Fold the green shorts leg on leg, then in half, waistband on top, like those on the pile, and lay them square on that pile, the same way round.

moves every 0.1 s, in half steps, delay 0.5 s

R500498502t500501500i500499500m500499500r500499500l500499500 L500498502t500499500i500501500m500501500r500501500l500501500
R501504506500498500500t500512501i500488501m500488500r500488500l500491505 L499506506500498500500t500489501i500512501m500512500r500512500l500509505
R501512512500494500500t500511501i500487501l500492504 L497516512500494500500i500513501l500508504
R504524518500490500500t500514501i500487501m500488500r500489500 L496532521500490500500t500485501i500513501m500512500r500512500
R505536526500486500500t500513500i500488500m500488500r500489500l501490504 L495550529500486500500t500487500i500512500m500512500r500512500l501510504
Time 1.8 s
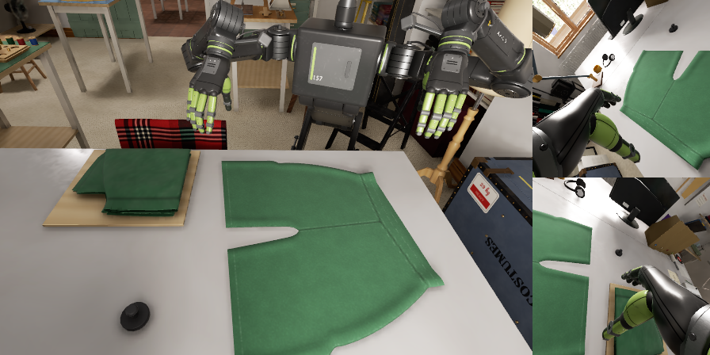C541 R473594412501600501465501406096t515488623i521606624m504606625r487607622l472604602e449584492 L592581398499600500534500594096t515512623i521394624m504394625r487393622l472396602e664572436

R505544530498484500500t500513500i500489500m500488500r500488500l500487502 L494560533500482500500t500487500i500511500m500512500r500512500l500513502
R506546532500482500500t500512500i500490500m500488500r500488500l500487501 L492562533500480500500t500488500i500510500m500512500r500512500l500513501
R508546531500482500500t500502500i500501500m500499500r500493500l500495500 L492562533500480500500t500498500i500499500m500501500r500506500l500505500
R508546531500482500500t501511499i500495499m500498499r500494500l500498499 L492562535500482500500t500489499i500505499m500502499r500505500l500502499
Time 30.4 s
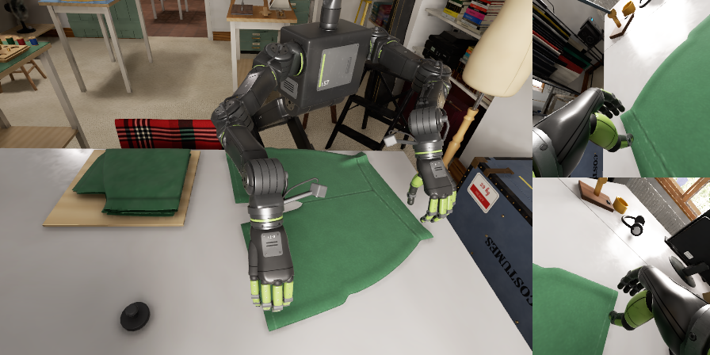C541 R508636324500600500515500401046t515516624i521577625m504577625r488577622l472579609e481599420 L603637380500600500474500597045t515484625i521423625m504423625r487423621l472420609e631589473

R507536491 L501530492500502500500
R505536493500502502500 L503530492
R508534495 L503526492498502500500
R504520498 L502516498
hold
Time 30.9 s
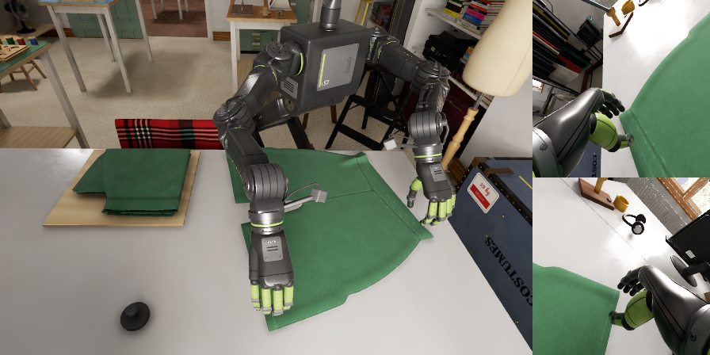C541 R509641323500600500514500401046t515516624i521577625m504577625r488577622l472579609e484601419 L603641378500600501475499597045t515484625i521423625m504423625r487423621l472420609e629592472

L500498504500500500500
hold
hold
hold
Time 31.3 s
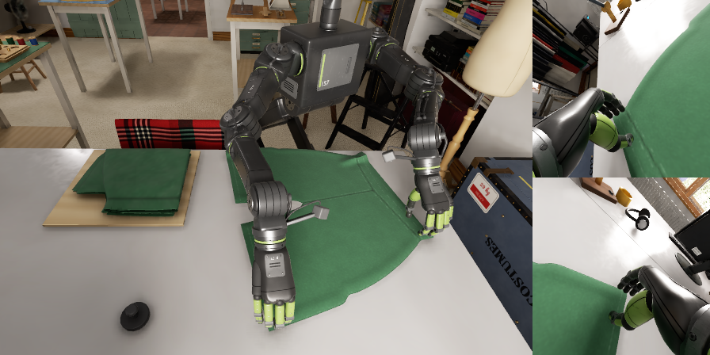C541 R510649321499600501513501401046t515516624i521577625m504577625r488577622l472579609e488603418 L604648376500600500476500597045t515484625i521423625m504423625r487423621l472420609e626595472

hold
R502496504
R505494506
hold
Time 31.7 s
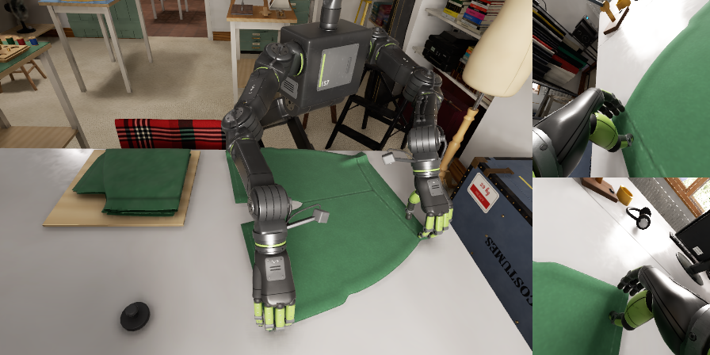C541 R510649321499600500513501401046t515516624i521577625m504577625r488577622l472579609e488603418 L604648376500600500477500597045t515484625i521423625m504423625r487423621l472420609e626595472

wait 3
R500498502 L500498502
R500500502 L500502502
R500502504 L500504504
R500504504 L500504504
R500502504 L500502504
R500502504 L500502504
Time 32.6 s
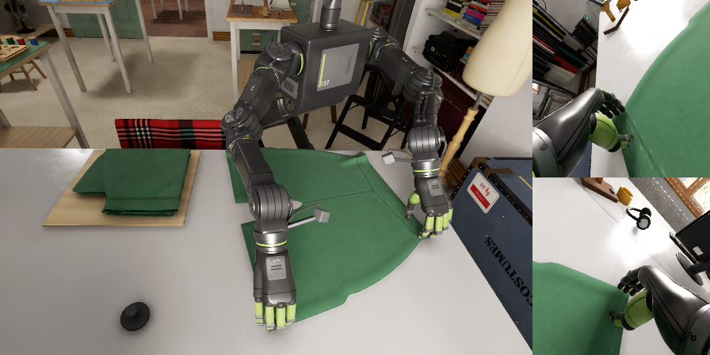C541 R510649321499600500513501401046t515516624i521577625m504577625r488577622l472579609e488603418 L604648376500600500476500597045t515484625i521423625m504423625r487423621l472420609e625595472

R500502504 L500504504
R500504504 L500504504
R500504504 L500504504
R500504502
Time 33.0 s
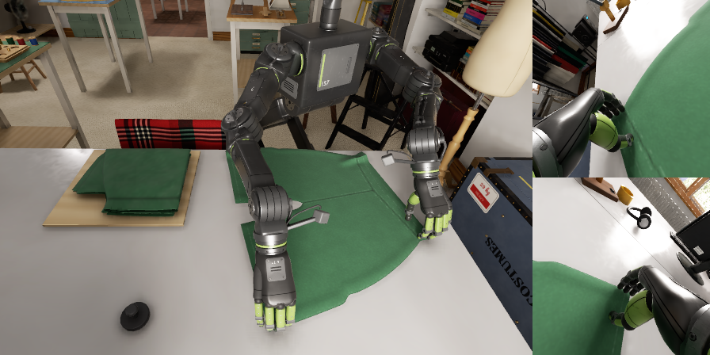C541 R510650321500600500513500401046t515516624i521577625m504577625r488577622l472579609e488603418 L604649376500600500476500597045t515484625i521423625m504423625r487423621l472420609e625596472

hold
hold
Rt500505500i500495500m500495500r500495500l500495500 Lt500495500i500505500m500505500r500505500l500505500
hold
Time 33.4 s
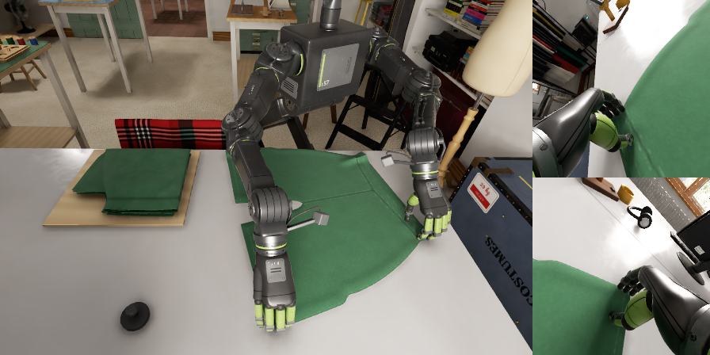C541 R510651321500600500513500401045t515516624i521577625m504577625r488577622l472579609e488604418 L604650376500600500476500597045t515483624i521423625m504423625r487423621l472420609e625596472

Rr500495500l500495500 Lr500505500l500505500
Ri500496500m500496500r500495500l500495500 Lt500495500i500505500m500505500r500505500l500505500
Rt500504500i500496500m500496500r500495500l500495500 Lt500495500r500505500l500505500
Ri500496500m500496500r500495500l501495500 Lt500495500i500505500m500505500r500505500l500505500
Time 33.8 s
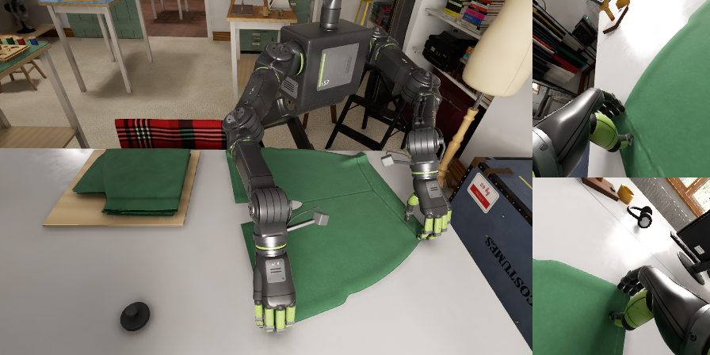C541 R510651321500600500513500401045t515516624i521577625m504577625r488577622l472579609e488604418 L604650376500600500477500597045t515483624i521423625m504423625r487423621l472421609e625596472

Rt499500500i500496500m500496500r500495500l501495500 Lt500494500i500505500m500505500r500505500l500505500
Ri500496500m500496500r500495500l500495500 Lt500494500i500505500m500505500r500505500l500505500
Ri500496500m500496500r500495500l500495500 Lt500493499i500505500m500505500r500505500l500505500
Ri500495500m500496500r500495500l500495500 Lt500492499i500505500m500505500r500505500l500505500
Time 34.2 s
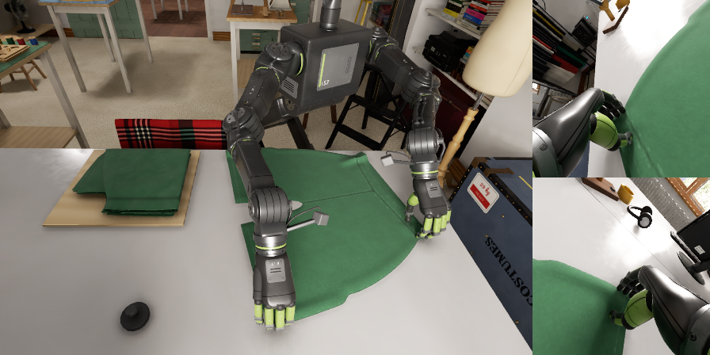C541 R510651321500600501513501401038t515518624i521571625m504571625r488570622l472572609e489603418 L604650376500600500477500597036t515480625i521429625m504429625r487429621l472428609e625596472

Ri500495500m500496500r500495500l500495500 Li500506500m500505500r500505500l501505500
Ri500495500m500496500r500495500l500495500 Lt500494500i500506500m500505500r500505500l501505500
Ri500495500m500496500r500495500l500495500 Lt500494500i500506500m500505500r500505500l500505500
Ri500495500m500496500r500495500l500495500 Lt500494500i500507500m500505500r500505500l500505500
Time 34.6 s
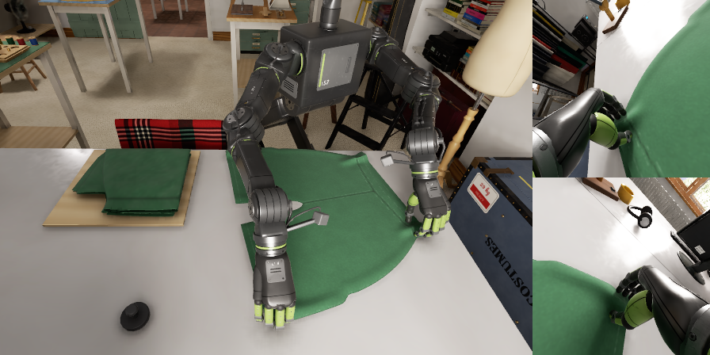C541 R510651321500600501513501401034t515518624i521566625m504566625r488564622l472566609e489603418 L604650376500600500477500597028t515477625i521434626m504435625r487436621l472434609e625596472

Ri500494500m500496501r500495500l500495500 Lt500492500i500507500m500505500r500505500l500505500
Ri500494499m500496500r500495500l500495500 L504504502t500492499i500508499m500506500r500505500l500505500
Ri500494499m500495500r500495500l500495500 Lt500491499i500508499m500506500r500505500l500505500
Rt500501500i500494500m500495500r500494500l500495500 Lt500496499i500508498m500506500r500505500l500505500
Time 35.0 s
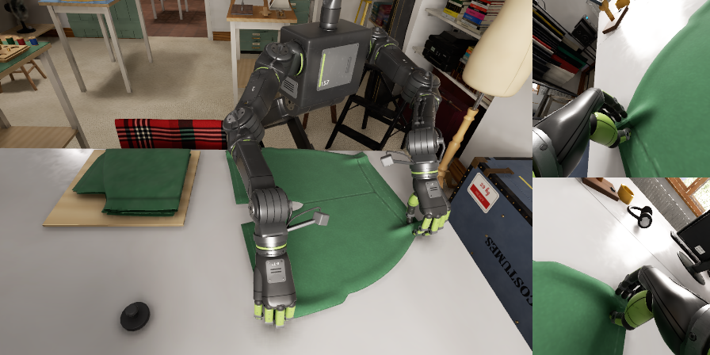C541 R510651321500600501513501401029t515517624i521561626m504561625r488558622l472560609e489603418 L603650376500600500477500597018t515473625i521440626m504440625r487442622l473440609e625596472

R500504504m500496500 Lm500506499r500505500l500504500
Ri500494499m500495500 L502504504t501488497i499506498m500503498
Ri500495498m500495500l501499500 Lt502473491i498512495m501506496
Rm500495500 Lt504461483i498519491m501509494
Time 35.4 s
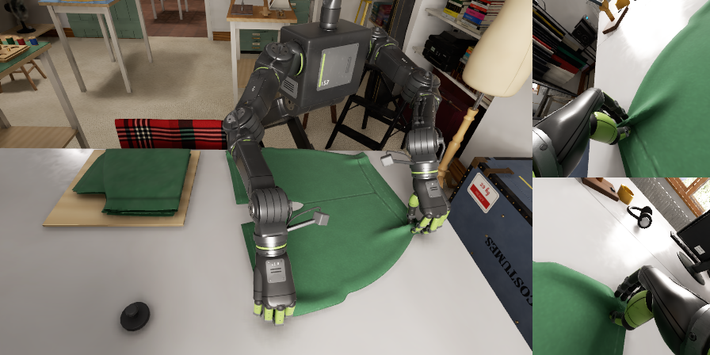C541 R510651321500600500513500401023t515517624i521555625m504556625r488552622l472554609e489603418 L603650376500600500477500597007t515469625i521446626m504446626r487448622l472446609e625596472

Rt501514499i499496499m500500499 Lt505459480i498521490m501511494
Rt502528494i498490496m500497497
Rt503540487i498484492m501494496
R500504502498500500500t503537485i498482491m501491496 Li498522489m502512494
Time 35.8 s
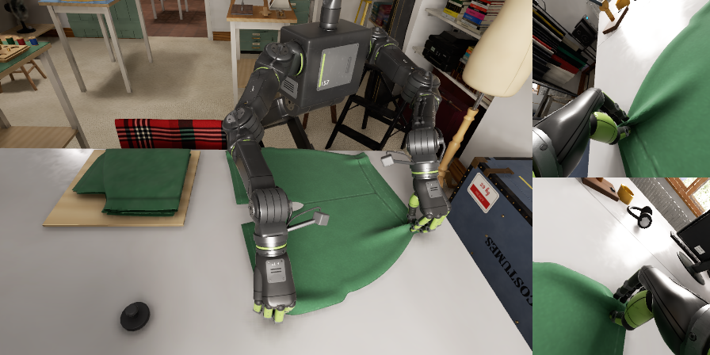C541 R510651321500600500513500401017t515518624i521549625m504550625r488547622l472550609e488604418 L603650376500600500477500597005t515468625i521449626m504449626r487453622l472451609e625596472

hold
Rt503533486m500491496 L504504502
Rt503535485m500490495
hold
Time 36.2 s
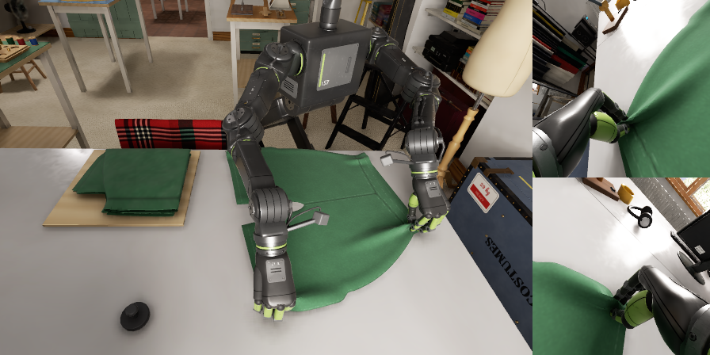C541 R510651321500600501513501401003t516528623i520545624m504547623r488547622l473549609e488604418 L603649376500600500477500597001t515465625i521449626m503448626r487453622l472451609e625596472

hold
Rt503535485
hold
hold
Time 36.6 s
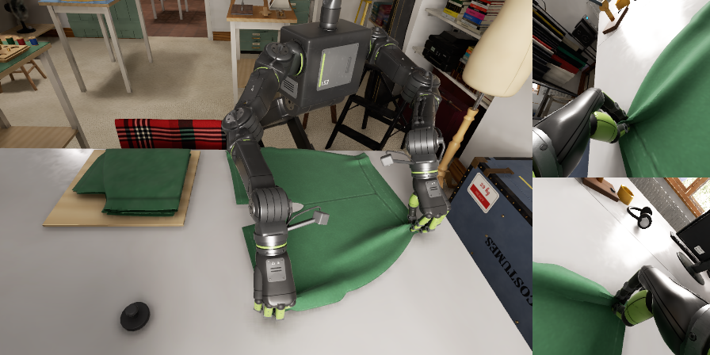C541 R510651321500600500513500401001t517530623i521545624m506546624r488547622l473549609e488604418 L603649376500600500477500597001t516465625i521449626m505448626r487453622l472451609e625596472

R498504500
hold
R500504502t502535484
hold
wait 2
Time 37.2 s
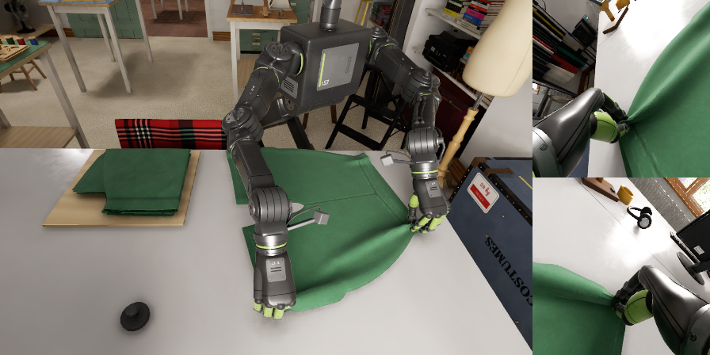C541 R510651321500600500513500401000t517531623i521546624m504546624r488547622l473549609e488604418 L603649376500600500477500597001t516464625i521449626m505448626r487453622l472451609e625596472

hold
hold
R500496500 L504500502
R498486500498500500500 L504494502498500498500
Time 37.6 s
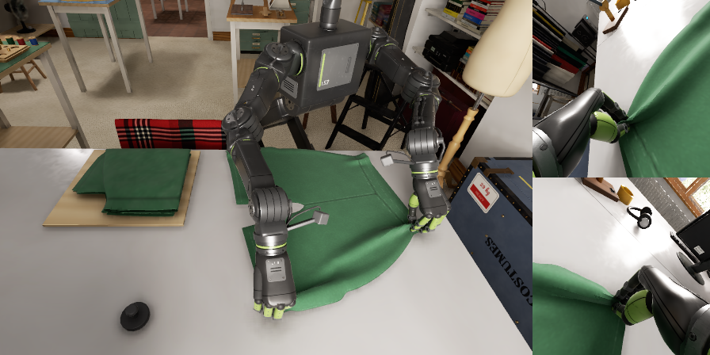C541 R510651321500600500513500401000t517531623i521546624m504546624r488547622l473549609e488604418 L603649376500600500477500597001t516465625i521449626m505448626r487453622l472451609e625596472

R498472502496500500500 L504484502496500498500
R498456504494500499500 L504472504494500499500
R498448504492500499500 L505466506494500499500
R498450504492500499500 L505466506494498499500
R500452504494498499500 L502466504494498499500i497523489
R498452504494500499500 L502468504494500499500
R499452506492500499500 L500468504492500497500
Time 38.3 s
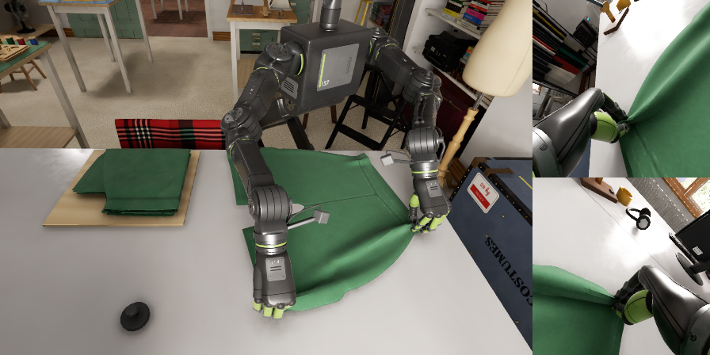C541 R510648321500600499513499401000t518532623i521547624m504545624r488547622l473549609e485602419 L604648376501600498477502597001t516464625i521449626m505448626r487453622l472451609e627595472

R499452506490498499500 L501466506490500497500
R497452508490498499500 L501466506490498497500
R497452510490498499500 L501466506490498499500
R497452510490498499500 L499466506490500499500
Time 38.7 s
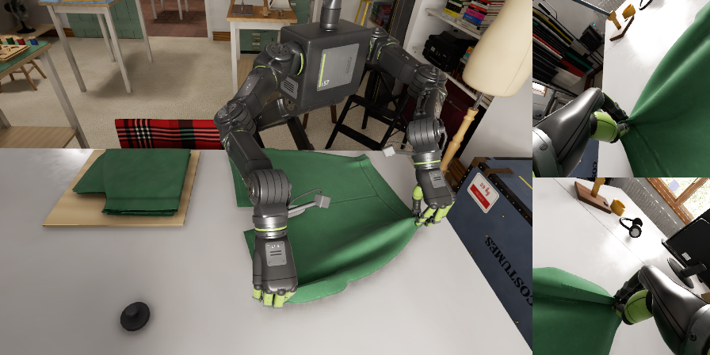C541 R510638321501600493514493401000t518532623i521547624m504545624r488547622l473549609e482600420 L604641376502600494476507597001t516464625i522448626m505448626r487453622l472451609e630592473

R499456510490500499500 L501468508492500497500e510480503
R501466508492500499500 L501474506494498499500
R499476506 L500482504496500500500
R498484504 L500490504498500500500
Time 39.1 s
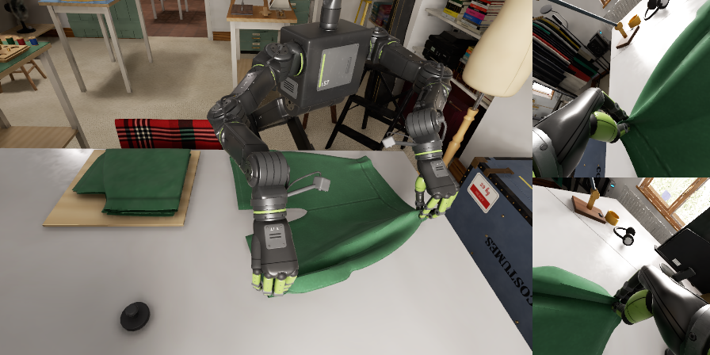C541 R510628322502599486514486402000t518532623i521547625m504545624r488547622l473549609e477598422 L604634376504599487475514596001t516464625i522449626m505448626r487453622l472451609e634590474

hold
R502496504498500500500
hold
hold
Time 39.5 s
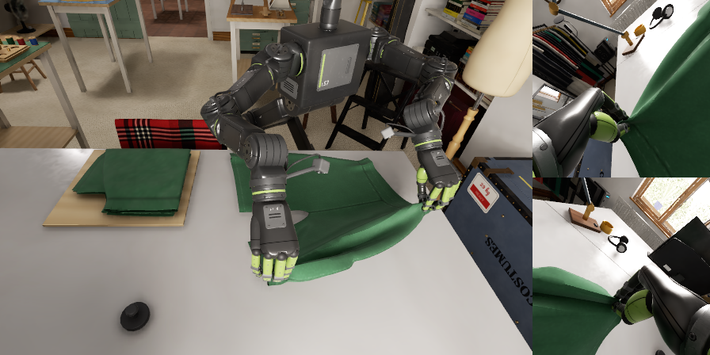C541 R509620323503598480515480403000t518532623i521547625m504545624r488547622l473549609e474597423 L604628377505598481475520595001t516464625i522449626m505448626r487453622l472451609e636587475

hold
hold
hold
hold
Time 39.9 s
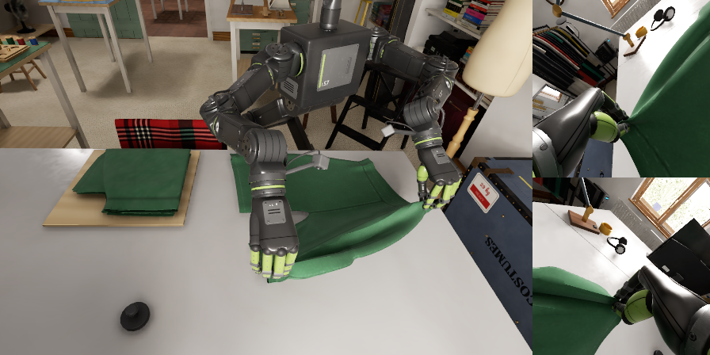C541 R510619323503598479515479403000t518532623i521547625m504545624r488547622l473549609e474597423 L604628377505598481475520595001t516464625i522449626m505448626r487453622l472451609e636587475

hold
R498492504 L502494504498500500500
R499486506498498500500 L501492506
R499474510496498498500 L501488508496500498500
R498466514494500499500 L499484510494500499500
R494458519494500499500 L499482512494500499500
R494454523492498499500 L497480512492500499500
R495452525492498499500 L498478514492500497500
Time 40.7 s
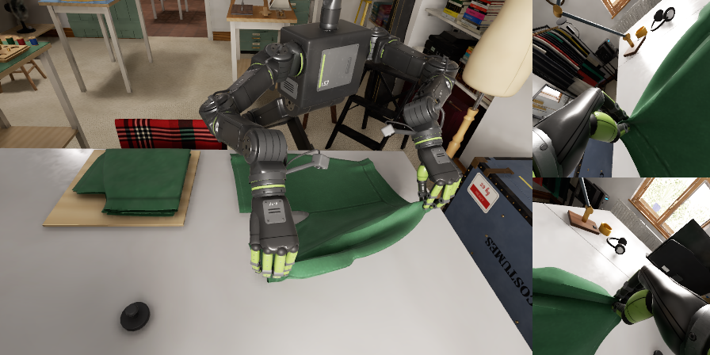C541 R509619323503598479515479403000t518533623i521547625m504545624r488547622l473549609e473596423 L604627377505598480475521595001t516464625i522449626m505448626r487453622l472451609e637587475

R495454529492500499500 L498480516492500497500
R493456531492500499500 L498482516492500499500
R492458533492498499500 L498482518492500499500
R492460535492498497500 L496482519492502499500
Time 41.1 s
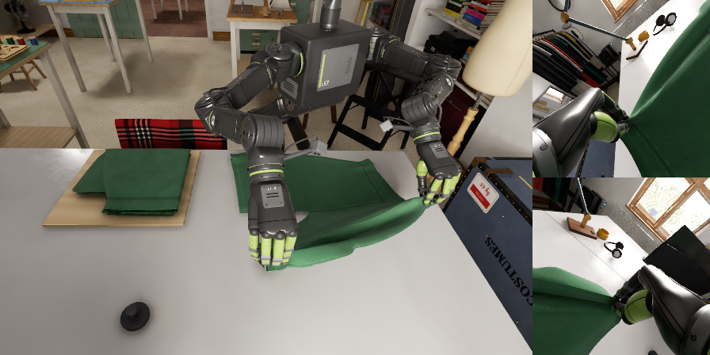C541 R509611326504597474515474405000t518533623i521547625m504545624r488547622l473549609e469595425 L603624378507597475475526593001t516464625i522449626m505448626r487453622l472451609e639586476

R492462537492498497500 L496486521492502497500
R492466539492498499500 L496488523492500497500
R491468543492500499500 L496490523492500499500
R489472546492500499500 L496492523492500499500t504462481
